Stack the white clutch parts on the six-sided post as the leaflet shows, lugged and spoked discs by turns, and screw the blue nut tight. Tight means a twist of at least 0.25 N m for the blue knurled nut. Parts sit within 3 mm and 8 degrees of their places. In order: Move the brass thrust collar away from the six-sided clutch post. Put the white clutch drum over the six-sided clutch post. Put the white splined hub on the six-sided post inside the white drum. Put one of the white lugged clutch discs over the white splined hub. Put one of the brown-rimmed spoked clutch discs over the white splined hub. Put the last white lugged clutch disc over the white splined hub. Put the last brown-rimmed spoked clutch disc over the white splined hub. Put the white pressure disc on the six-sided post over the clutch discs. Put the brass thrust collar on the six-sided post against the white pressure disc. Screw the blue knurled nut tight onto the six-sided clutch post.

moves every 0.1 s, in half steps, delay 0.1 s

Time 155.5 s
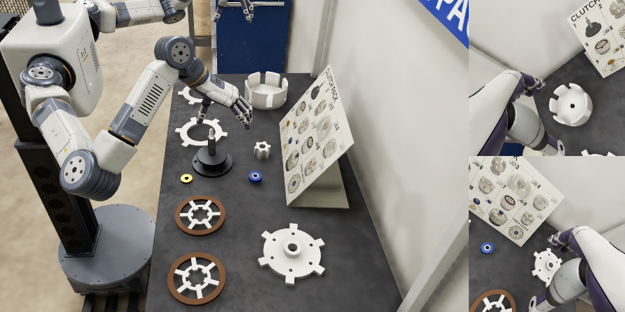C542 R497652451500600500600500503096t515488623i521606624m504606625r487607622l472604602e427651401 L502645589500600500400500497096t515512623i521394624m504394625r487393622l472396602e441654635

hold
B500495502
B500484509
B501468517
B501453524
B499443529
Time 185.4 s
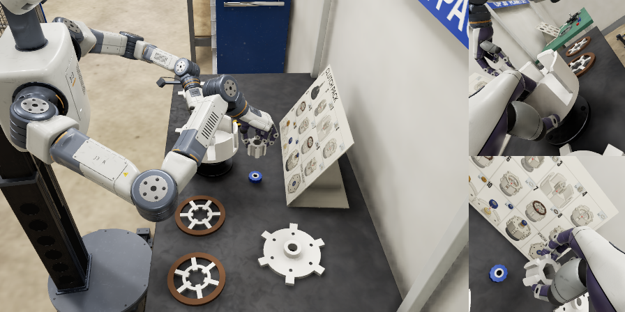C542 R521687471502600496599499517040t515519624i523576625m506572624r490543557l479541552e461663397 L474711516517588456474547584004t520464624i521442624m504448623r488447620l472446609e401683612

Lt499496499i500502500m500501500r500500501
L502538496t500501500i500502499m499500499r501500500l499499500
Lt499504500i500500499m499498500r500498500l499498500
Lt499504500i500498500m499495501r500495499l497494500
Lt497509500i500490501m500487503r500486500l498481500
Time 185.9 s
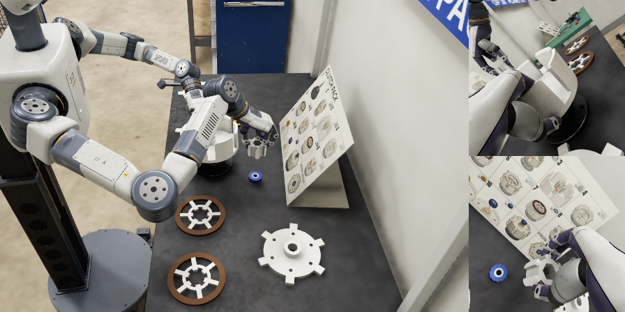C542 R521688471502600496599499516040t515519624i523575625m506572624r490543557l479541552e461663397 L474712516516588456474547584010t521467624i521438624m504447621r488445621l474445608e402684612

Lt495510500i500489501m500483505r500487501l498481500
Lt495508500i500490500m500479506r500490501l500484500
Lt497493500i500497500m500489508r499504501l500502500
L497520497503500503500t499493500i500499500m500495506r500505500l500505501
L497514497t500493500i500499500m500498504r500505500
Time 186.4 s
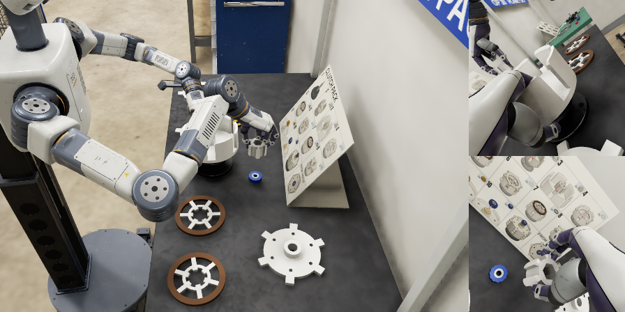C542 R521688471501600496599499517040t515519624i523575625m506572624r490543557l479541552e461663397 L474713516517588456474547584029t515473624i521424625m504434621r487434622l472428609e401684612

L497512497t500495500i500499500m500499503r500506500l500505500
L497510497m500500503l500505500
L497506497501502501500t500501500r500505500l500505500
L497504497m500501502r500507499l500505500
L497504497m500502502r500506499l500505500
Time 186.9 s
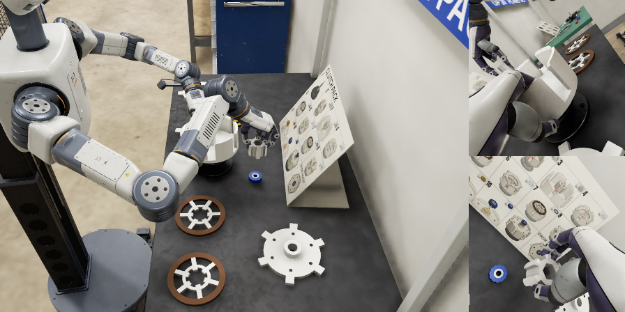C542 R521688471501600496599499517040t515519624i523575625m506572624r490543557l479541552e461663397 L474712516518588457474547585025t515469625i521423625m504436624r487442622l473436609e401684612

L497502497m500502501r500506500l500505500
L496498498503500503500m500503501l500505500
L496496498504500504500m500504501l500505500
L499492499508500506500m500504500l500505500
L502490496511500509500m500505500l500504500e525476501
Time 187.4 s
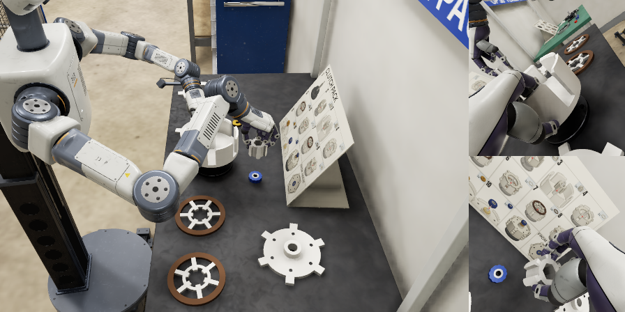C542 R522688471501600496599499517040t515519624i523575625m506572624r490543557l479541552e461663397 L474711516516590458474545586023t515470624i521423625m504441625r487447622l473443609e402683612

L503490497512500510500m500505500
L501494499511500509500m500505500
L500504500507500505500m500505500
L499512499t500494499i500503500m500500499r500491500l500491500
L500520500t501488497i500506499m500501498r500492500
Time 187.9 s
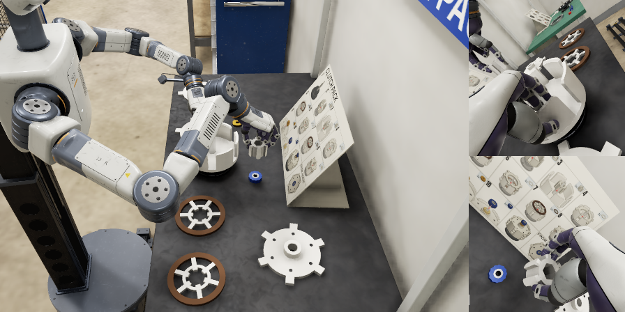C542 R522688471501600496599499517040t515519624i523575625m506572624r490543557l479541552e462663397 L474710516510593466471536589020t515470624i521424625m504448625r487448622l473446609e407678612

L500522500t501484495i500508499m500502498l500493500
L500522500t501488496i500505499m500502499
L500520497t500490497i500503500m500504499
L500516494t499493498m501505498r500501499
Lt499494499m501506497
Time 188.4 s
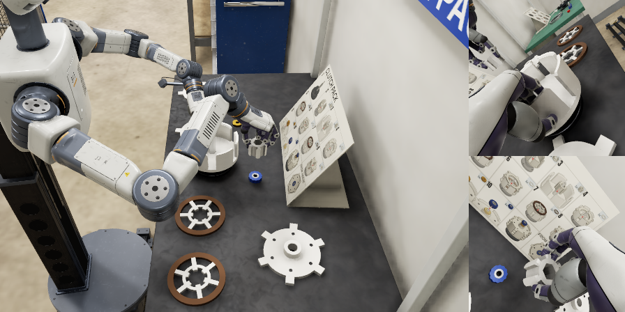C542 R521688471501600496599499517040t515519624i523575625m506572624r490543557l479541552e462663397 L473715516510593466471536589009t517462622i521431624m504446625r487441622l473438609e406680612

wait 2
L503504494t499497499m500503499
L502502496t500500499m500500501
Lt500502499i500498500m500497500r500497500l500498500
R500498500 L502500496t500503500i500495500m500495500r500495500l500495500
R496486504 L502494496t499507501i500494501m500488500r500490500l500491500
R485472511 L500482497t498509501i500497500m500487500r500491500l500492500
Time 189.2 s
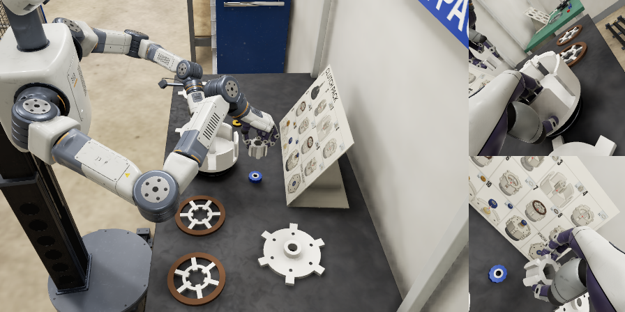C542 R522688471501600496599499516040t515519624i523575625m506572624r490543557l479541552e461663397 L474715516510594466471535589014t517466623i521430624m504444625r487439621l473436609e406680611

R462458530 L500454500t497510501i500502500
R437454550e517492533 L499426501t498506501i500505500
R415462567e521494546 L498414504501498501500t499502501i500504501r500499501
R406476576497498500500e525476551 L498420510503494503500l499500500
R402496580e526454546 L499446531505484506500
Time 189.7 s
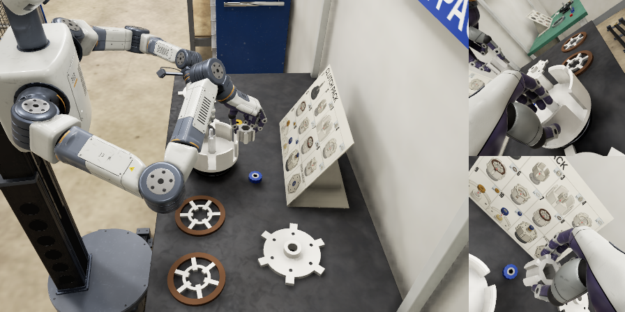C542 R510679480502600496599499516040t515519624i523575625m506572624r490543557l479541552e465661403 L474702516510594466471535589031t515477624i521431625m504431625r487430621l473428609e408675613

R406514578e525442545 L497478552510472507500
R417530569e519452545 L496522566517458512500
R433540557500498500500e514470542 L496558569521446516500
R458540534e507494529 L498582562523440519500
R481534515 L502588552523438519500
